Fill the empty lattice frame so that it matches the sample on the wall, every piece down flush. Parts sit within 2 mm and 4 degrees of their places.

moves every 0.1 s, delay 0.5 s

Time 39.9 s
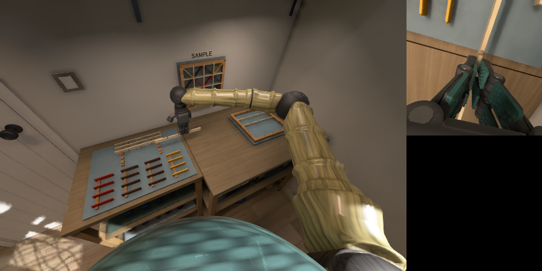C545 R476641393500600500460500592006e589579361

R552499512500501499500e536499481
R552500511
R552499512
R552500512
R552500512e531502478
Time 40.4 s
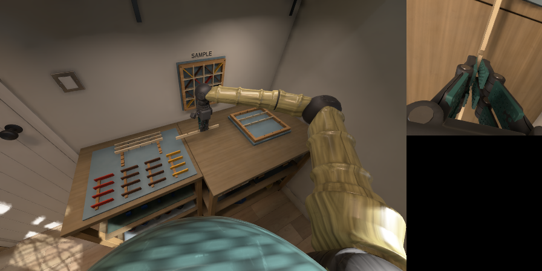C545 R502641399500600500460500592006e612578352

R551500512e529503478
R552500512e527501478
R552499512e523500480
R552499512e522499480
R551499511e520500481
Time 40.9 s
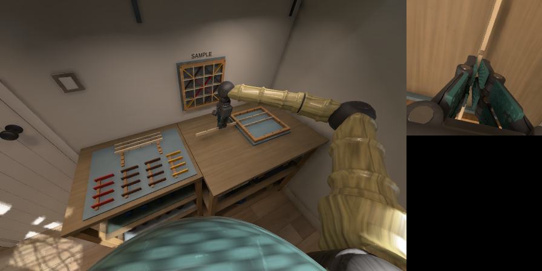C545 R534641407500600500461500592006e631578341

R552499512500501499500e519500481
R552501511e518502481
R552500512
R552500512
R551500511
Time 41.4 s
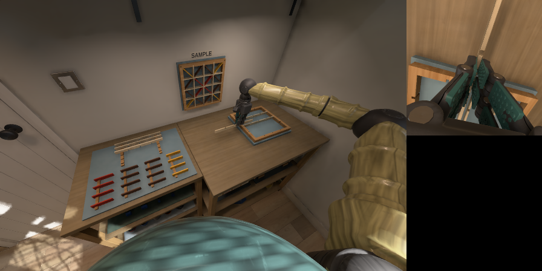C545 R563641413500600500461500592006e645578329

R551501511
R551503512e510504488
R546507511
R539511509
R524513505
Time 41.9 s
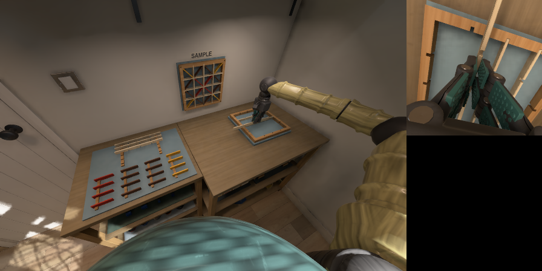C545 R591641419500600499461501592006e654578319

R509514502
R501509500
hold
hold
hold
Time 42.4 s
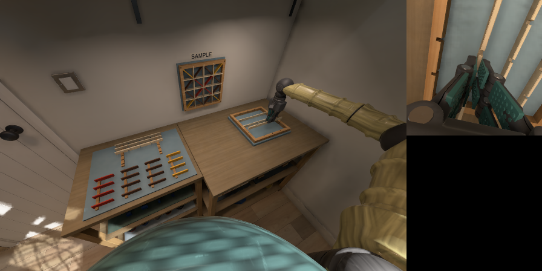C545 R616646425500600499461501592006e659580313

hold
R498499500
R497498500
hold
hold
hold
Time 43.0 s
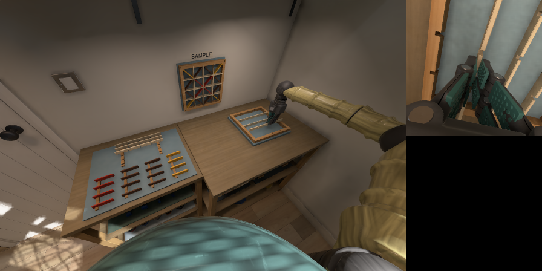C545 R617649425501600500461500592006e659581313

R499502500
R499504500
R499504500
R499503500
R498502499
R498501499
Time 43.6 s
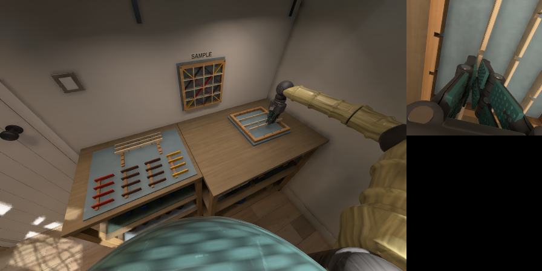C545 R617649425501600500461500592006e659581313

R498502499
R499502499
R499502499
R499503498
R499504499
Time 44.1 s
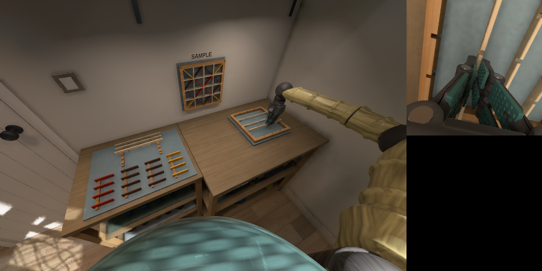C545 R616651425500600500461500592006e658582314

R499506499
R499503500
hold
hold
R499495500
R499490500
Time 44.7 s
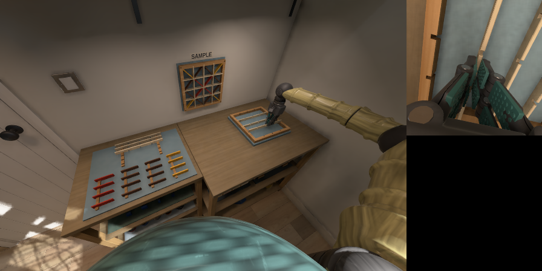C545 R616652425499600500462500592006e659582314

R499487500
R500489500
R500495500501500499500
R501500500
R501502500501500498500
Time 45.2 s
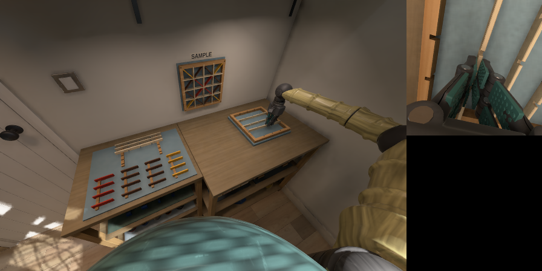C545 R616652425500600499462501592006e658582314

R500502500
R499501500
hold
hold
hold
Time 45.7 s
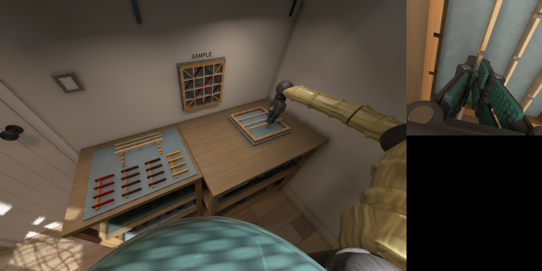C545 R617649425502600501461500592006e659581313

hold
R499501499501500499500
R499503498
R499504498
R499503499
R499502500
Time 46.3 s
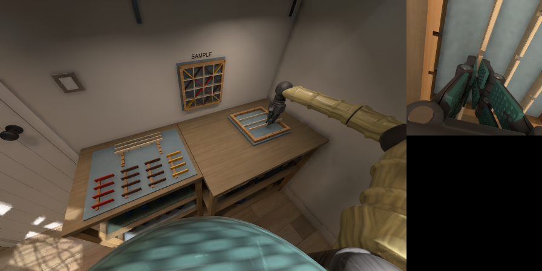C545 R617650425503600501461500592006e659581313

R498501499
R498501499
R499502500
Re500506499
R498502501
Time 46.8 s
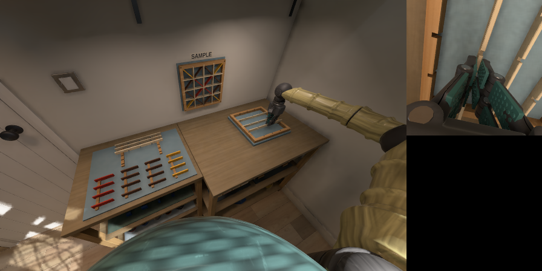C545 R617651425504600502461500592006e659581313

R499502500
R499501500501500500500
hold
hold
R499503500500500501500
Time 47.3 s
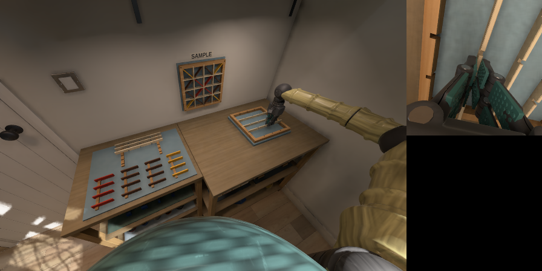C545 R617652425503600502461500592006e659582313

R499505500
R499505500
R499503500
R499503500
R499505500
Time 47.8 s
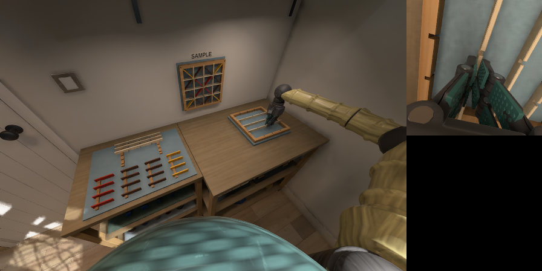C545 R617653425503600502461499592006e659583313

R499505500
R499504500
hold
R499501500500500501500
hold
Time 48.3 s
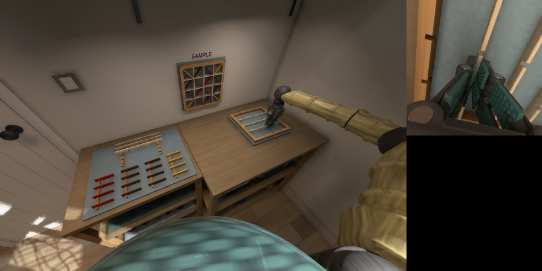C545 R617656425502600502461499592006e659584313

hold
R499501500500500501510
R499501500500500501507
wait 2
R500494499
R500486499
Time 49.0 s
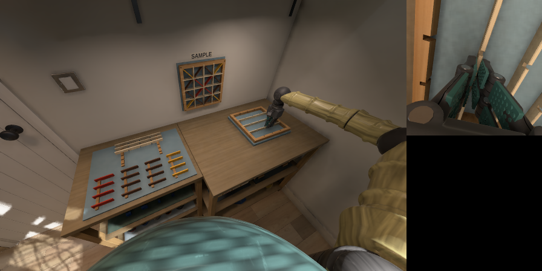C545 R617657425503600503461499592006e659584313

R495480499
R487477497
R475479495
R461484492
R451490490499500500504
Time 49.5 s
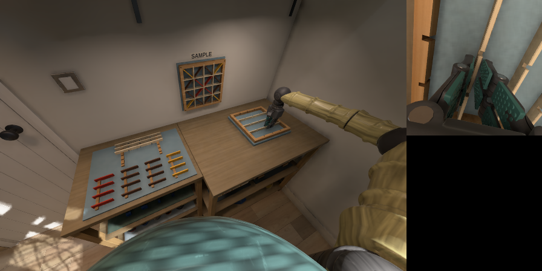C545 R617657425502600503461498592013e659584313

R447494489e489500514
R446497489e487502516
R447499488e487501515
R447499489e485499517
R446499488e483501519
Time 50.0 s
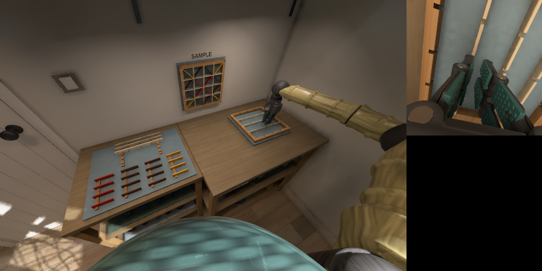C545 R606646423502600503461498592013e658580314

R447499489
R447500489499499501500
R447500489
R447500488
R447499489e475501521
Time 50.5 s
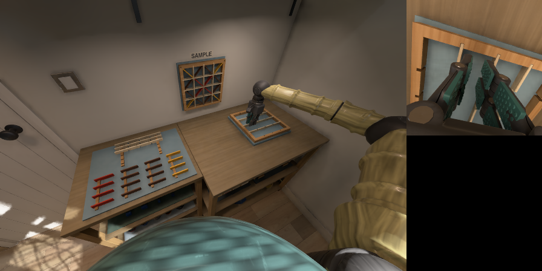C545 R581644418502600502461499592017e651580322

R447499489e473504522
R447500489e470504522
R447500489
R447501488
R447499489
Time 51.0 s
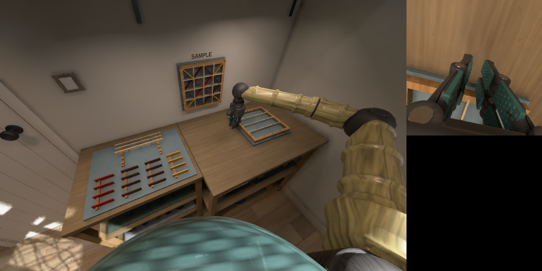C545 R549645411502600501461499592017e640579334

R447499489e464502520
R447499489499499501500
R448500489
R448500489
R447500488e458503516
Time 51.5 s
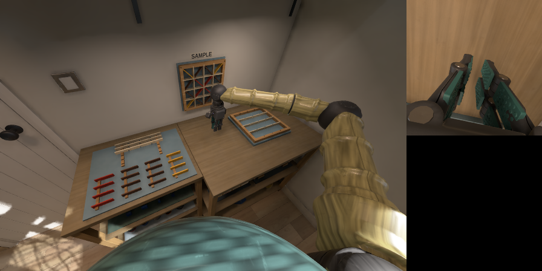C545 R520645405502600501461499592017e623580346

R447499488e458505514
R447500488
R447500488
R447500489
R447500489500500501500e454503508
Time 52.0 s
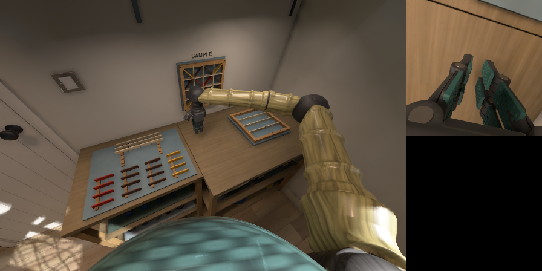C545 R491644400501600500460500592017e602579357

R448500489e454504506
R448500489e453502504
R447499488e452500502
R447499488e451503501
R448500488500499501500e451501498
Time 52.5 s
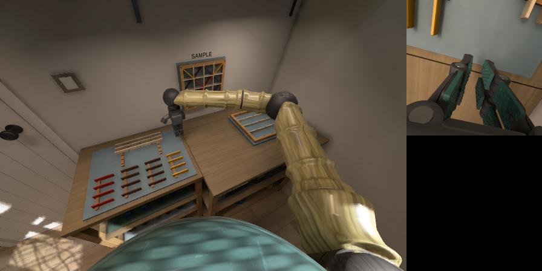C545 R462645394501600500460500592017e577580364

R448501489e451501496
R448502489
R447504489
R451507489
R456513490
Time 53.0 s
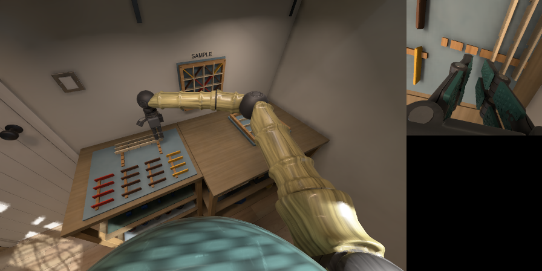C545 R433644388501600500460501592017e550581365

R469516494
R485517498
R497513500
hold
hold
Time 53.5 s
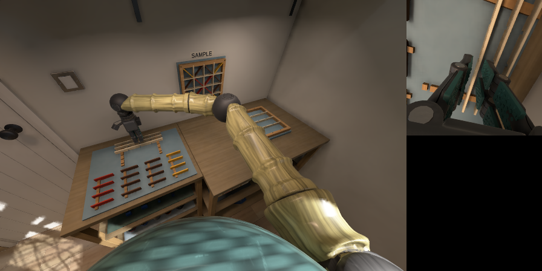C545 R405646382501600499459501591017e523581361

hold
R500500500
hold
R501501500
hold
